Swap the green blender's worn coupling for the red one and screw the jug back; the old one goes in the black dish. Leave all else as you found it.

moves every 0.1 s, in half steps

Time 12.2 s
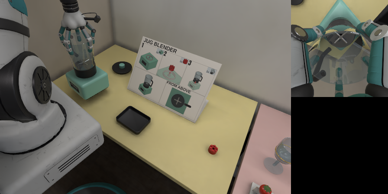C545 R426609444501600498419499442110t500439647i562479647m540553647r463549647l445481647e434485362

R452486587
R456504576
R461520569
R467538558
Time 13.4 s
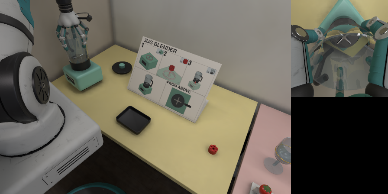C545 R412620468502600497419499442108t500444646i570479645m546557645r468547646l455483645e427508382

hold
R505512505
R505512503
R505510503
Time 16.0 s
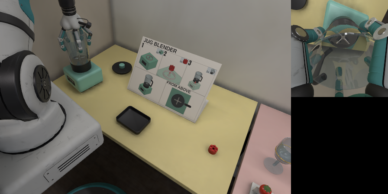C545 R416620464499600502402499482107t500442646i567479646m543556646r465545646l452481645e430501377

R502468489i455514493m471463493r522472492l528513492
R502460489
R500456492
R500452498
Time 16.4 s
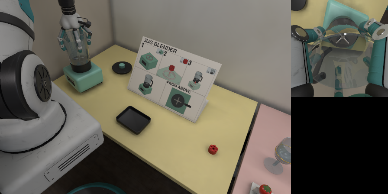C545 R416618463499600501402499482107t500441647i567480646m540556647r463544647l452479646e430500376

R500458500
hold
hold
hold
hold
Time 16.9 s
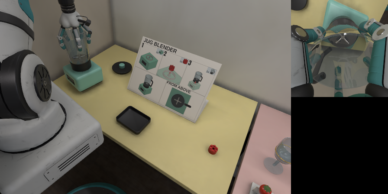C545 R416617463499600501402499482107t500441647i567480646m540556647r463544647l451479646e430499376

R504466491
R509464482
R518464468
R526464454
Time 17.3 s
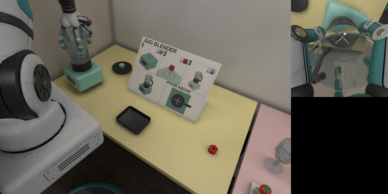C545 R418616460499600502402499482107t500441647i566480647m540556647r463543647l451479646e431496373

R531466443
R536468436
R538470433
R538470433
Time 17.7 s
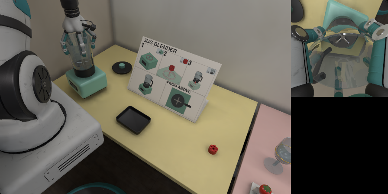C545 R425616447499600501402499482107t500441647i567480646m540556647r463543647l451479646e434488366

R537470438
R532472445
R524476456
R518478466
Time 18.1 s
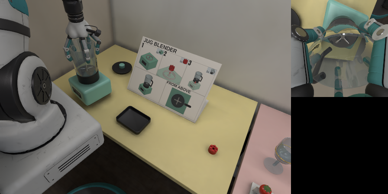C545 R432616435499600501402499481107t500441647i567480646m540556647r463543647l451479646e437483359

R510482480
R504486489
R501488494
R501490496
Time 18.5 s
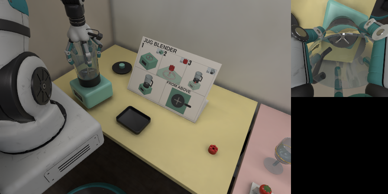C545 R434618433499600501402499482107t500441647i566480647m540556647r463543647l451479646e438483359

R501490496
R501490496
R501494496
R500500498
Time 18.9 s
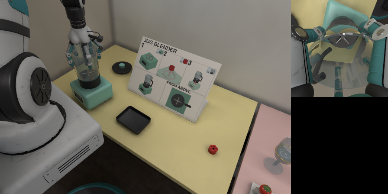C545 R434620432499600502402499481107t500441647i567480646m540556647r463543647l452479646e438484360

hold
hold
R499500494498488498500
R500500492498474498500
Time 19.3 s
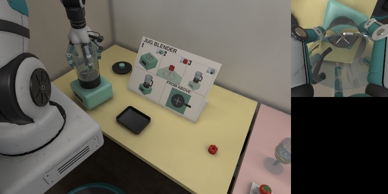C545 R434620432499600502402499478107t500441647i567480646m540556647r463543647l452479646e438484360

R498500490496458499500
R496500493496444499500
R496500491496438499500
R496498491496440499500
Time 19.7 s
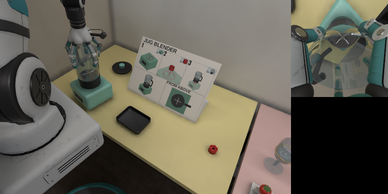C545 R433620432498600501421499439107t500441647i567480646m540556647r463543647l452479646e438484360

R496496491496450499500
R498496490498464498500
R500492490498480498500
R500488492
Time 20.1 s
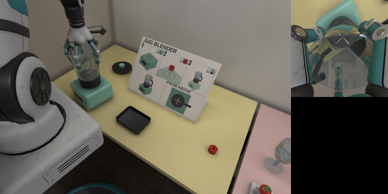C545 R433619432498600500436499423107t500441647i567480646m540556647r463543647l452478646e438484360

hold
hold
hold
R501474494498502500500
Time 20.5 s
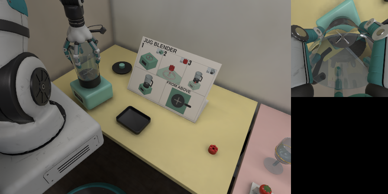C545 R432618432498600500437498423107t500441647i567480646m540556647r463543647l452478646e438484359

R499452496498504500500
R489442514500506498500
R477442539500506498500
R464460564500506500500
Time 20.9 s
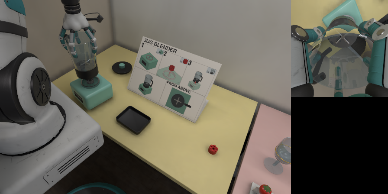C545 R429607437499600499433499425107t500441647i567480646m540556647r463543647l452479646e437482356

R455482582500506500500
R452504587500508500500
R454520585500508500500
R456538576500508500500
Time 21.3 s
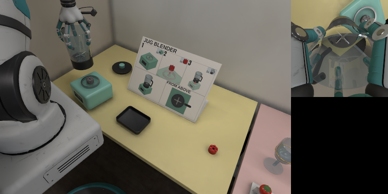C545 R419610457499600498429498429107t500441647i567480646m540556647r463543647l452479646e432492369

R460554567502508502500
R468570555502506502500
R474580546502506500500
R482586532502508500500
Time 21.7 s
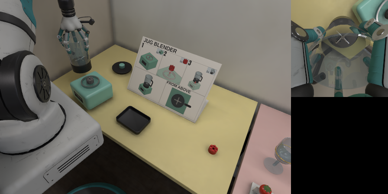C545 R412627469499600498426498433107t500441647i567480646m540556647r463543647l452479646e428509383

R489588518502508502500
R495578507502506502500
R498564500502504500500
R500546498502504500500
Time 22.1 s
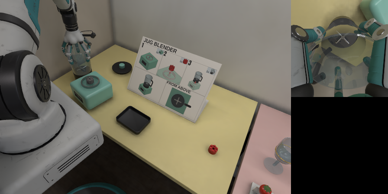C545 R411644471499600498423498436107t500441647i567480646m540556647r463543647l452479646e426521389

R500530498502506502500
R502510498
R501506496
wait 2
Rt500511499i476507499m486480499r513486497l515508497
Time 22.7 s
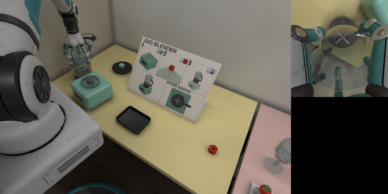C545 R411646471498600499421498438108t500441647i567480646m541556647r463544647l452479646e426524390

Rt500499500i500500501m500500501r500500501l501500500
Ri501500500m500501500r500501500l499500500
Rt500499500r499500500
Ri499500500m499500500r499500500l499500500
Rt500499500i499500500m499500500r499500500l499500500
R502500491t500495500i502498501m501503501r497504500l495499500
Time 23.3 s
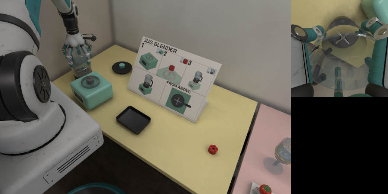C545 R411646472498600499421498438112t500439647i570479646m543559646r462545647l450478646e426524390

R504494487t500490500i506496501m504506501r495510500l488499501
R505482483t500488500i510494500m507509500r495513499l482498500
R506470478t500488500i511495500m508510500r495514500l481498501
R505454485t500491500i507497500m505506500r496510500l486498500
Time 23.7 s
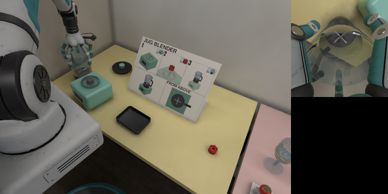C545 R412643469498600499421498438136t500427647i580474646m549568647r457557647l434476647e427519388

R503440493i502500500m501502500r497506500l492499500
R500432498i498501500m499498500
R500434498i497501500m498497500r500501499
R499458496i497501500m498497500
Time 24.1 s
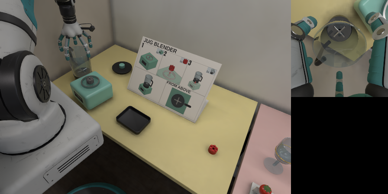C545 R412630468498600500421498438145t500422647i581474647m550569647r454563647l427475647e427511384

R501484496i497501500
Ri497501500m499498500
Rm499498500
R501496496m500499500r501498500l501501500
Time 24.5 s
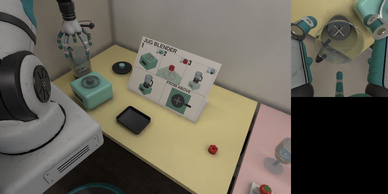C545 R412628468498600499421498438143t500422647i577475647m548566647r454563646l427475647e428510384

R507490484502506498500t500503500i496501500m498497500r503495500l504502500
R515486471501514496500t500507500i493502500m496495500r505493500l507503500
R522488459502518498500t500510500i491503500m494493500r506491500l510503500
R527492452500520498500t500509500i490503500m494492500r507491500l511504500
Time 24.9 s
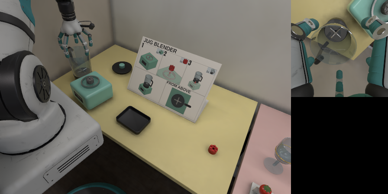C545 R415627463500600500416500445129t500428647i571477647m544561647r459556646l433478647e429505380

R531496443500520500500t500506500i489504500m494491500r507491500l511504500
R535500438500522500500t500505500i489504500m494491500r507491500l511504500
R536502436500524500500t500505500i489504500m494491500r507490500l511503500
R536504436500526500500t500506500i489503500m493491500r507490500l511503500
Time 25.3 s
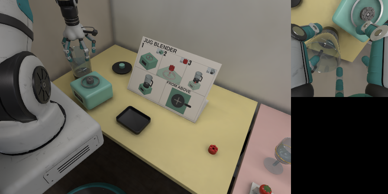C545 R422627451500600500408500460107t500436647i559481647m537551647r467546646l446482647e432497374

R536508436500526500500t500507500i489503500m493491500r507490500l511504500
R534512436500526500500t500508500i489504500m493491500r506491500l511504500
R531516441498524498500t500508500i489504500m493491500r503496500l505502500
R530520447498522498500t500509500i494502500m493491500r503497500l505502500
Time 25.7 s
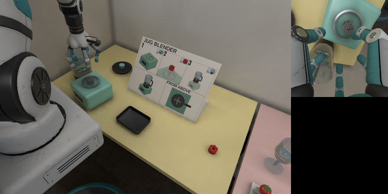C545 R430630437500600500402500479084t500445647i546485647m529541647r474536647l457486647e435491369

R524526456500522500500t500510500i495501500m497495500
R518526466500520500500t500511500i496501500m497496500
R512524477500518500500t500506498i489504497m494491497r506491497l510503497
R506522487500516500500t500501500i499500500m499498500r500499500l501500500
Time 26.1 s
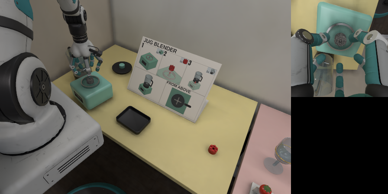C545 R434636430500600500400500494068t500456646i540487646m524534647r476533646l461488647e437491369

R503514493500510500500t500502500i501500500
Ri503499501m502503501
hold
R499496496
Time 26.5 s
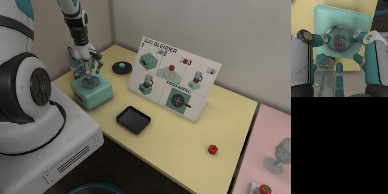C545 R434638430500600500400500499067t500458646i540487646m524533647r476533646l461487647e437492370

R499500496t500501500i499500500m498498500r501499500l502501500
R500514498t500505500i496501500m497496500r503496500l505502500
R500530498
R500538498t500505500i496501500m497496500r503496500l505501500
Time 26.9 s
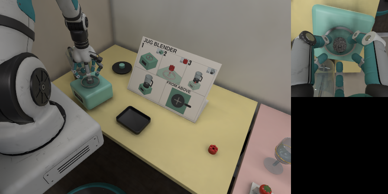C545 R434642430500600500400500499059t500462646i537488646m522530647r478530646l465489647e437494372

R501538496t500505500i496501500m497496500r503496500l505501500
R501532496t500505500i496501500m497496500l505501500
R500524498t500505500i496502500m497496500r503496500l505502500
R500514498t500505500i496502500m497495500r503496500l505502500
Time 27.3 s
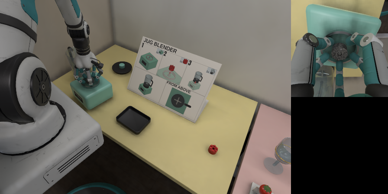C545 R434649430500600500400500499047t500469646i532490646m518525647r481526646l471491647e437499377

Rt500505500i496502500m497495500l505502500
Rt500505500i496501500m497495500r503496500l505502500
Rt500505500i496501500m496495500r503496500l505502500
Rt500505500i496501500m496496499r503496500l506502499
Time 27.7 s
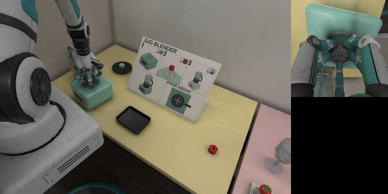C545 R434649430500600500400500499036t500474646i528491646m515520647r484522647l476492647e437499377

Rt500505500i496501500m496495499r503496500l506502499
Rt500502500i496501500m499499499r503496500l501500499
Rt500499500i496501500r503496500
Ri496501501r500500499
Rt500502499i499500500r501499499l501500500
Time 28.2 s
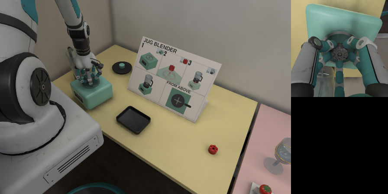C545 R434649430500600500400500499033t500475647i524492647m515520647r486519647l477492646e437499377

Rt500512495i488505494m491488494r509488493l514505494
Rt500521489i475509484m484478484r517477484l526508484
Rt500526485i468511476m479471476r521471476l533511476
Ri468511477l532510477
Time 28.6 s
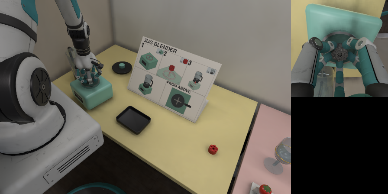C545 R434650430500600500400500499029t500478646i522492646m513519646r487518646l479493646e437499377

R502494498t500524486i469511479
R502480498m481472477
R503464495i470511479
R517458484
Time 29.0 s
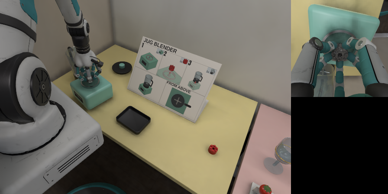C545 R434646430500600500400500499029t500478646i522492646m513519646r487518646l479493645e437497375

R538462468
R560482453
R575504444
R578518442
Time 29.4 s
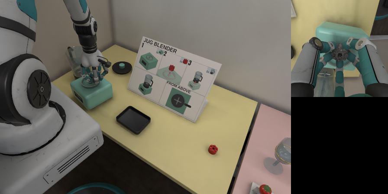C545 R446642421500600500400500499028t500478646i522492645m513519646r487518646l479493645e444491369

R578524442
R576526442500502498500
R576528442
R576532442
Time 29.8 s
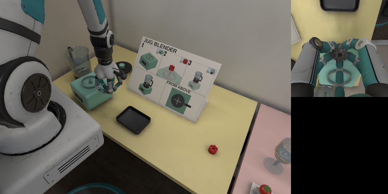C545 R463648409500600500400500499028t500478646i522492645m513519646r487518646l479493645e454492368

R576534442
R575534444i471511480m481471477l531511478
R573536445
R566534450
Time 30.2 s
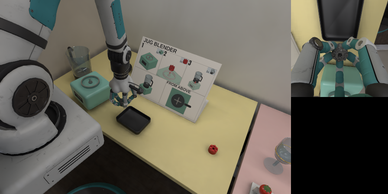C545 R482657395500600500400500499028t500478646i522492646m513519646r488518646l479494645e470498368

R557532456500502500500
R542528467
R530524476
R516512487
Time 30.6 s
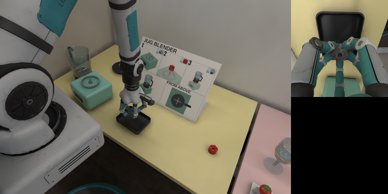C545 R490663389500600500400500500028t500478646i522492646m513519646r488518646l479494645e477502368

R505502495
hold
hold
hold
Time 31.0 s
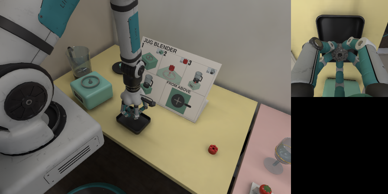C545 R490664389500600500400500500028t500478646i522492646m513519646r488518646l479494645e477502368

Ri472512481r519471476
R500500498
hold
hold
hold
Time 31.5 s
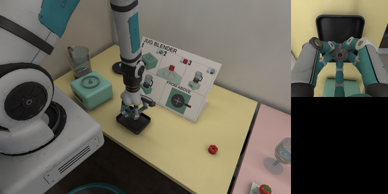C545 R490664389500600500400500500028t500478646i522493646m513519646r487518646l479494645e477502368

R500514498
R502532498
R502540498
R500538498
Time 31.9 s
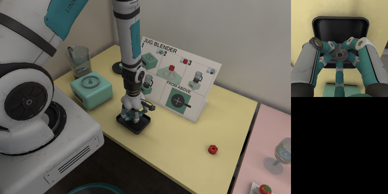C545 R490671389500600499400500500028t500478646i522493646m513519646r487518646l479494645e479507372

R500530498
R499520496
R499510496
hold
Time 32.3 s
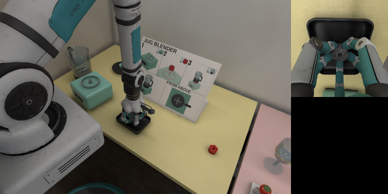C545 R490675389500600500400500500028t500478646i522493646m513519646r487518646l479494645e481512374

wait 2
R502498498t500513494i485507493m490484490r511484490l517506491
R502500498t500501500i499500500m500499500r500499500l501500500
Rt500499500i501500500m500501500r500501500l499500500
hold
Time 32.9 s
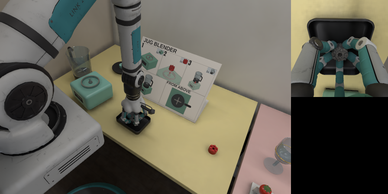C545 R490675389500600500400500500033t500476647i524492647m514520647r486520647l477493646e481512374

Rt500500499i500500499m500500499r500500499l500500499
Rt500499499i500500499m500500499l500500499
Rt500495499i504499499m503503499r497503499l496499499
Rt500494500i506499500m503504500r496505500l494498500
Rr496505501
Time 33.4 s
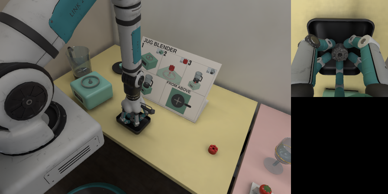C545 R490675389500600500400500500041t500471646i528491646m517523646r484523646l473492645e481512374

Ri503499501m502502501l497498501
R502478498t500496501i504498501m503504501r497504501l496498501
R504452497t500493501i507498501m505506501r495506500l493497501
R527444484t500491500i508497500m506508500r494507499l491497500
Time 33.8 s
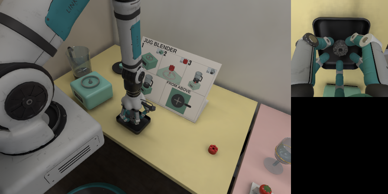C545 R491669389500600500400500500053t500465647i533489647m520528647r480528647l468490647e480508372

R559452470t500493500i506498500r496505500l493498500
R584464461
R594476459m501501500
R596482459
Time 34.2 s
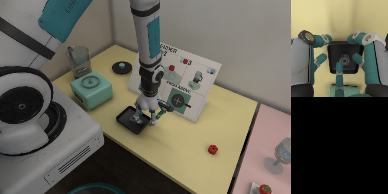C545 R510662381500600500400500500064t500460647i538488647m524532646r477532647l463488646e488502360

R597486456r500501500
R597490456
R597492456500502498500
R597494456
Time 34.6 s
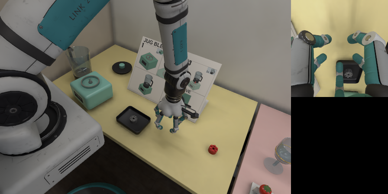C545 R531660372500600500400500501064t500460647i538488647m524532646r477532647l462488646e498503350

R597494456
R597496456
R597498456
R598500458
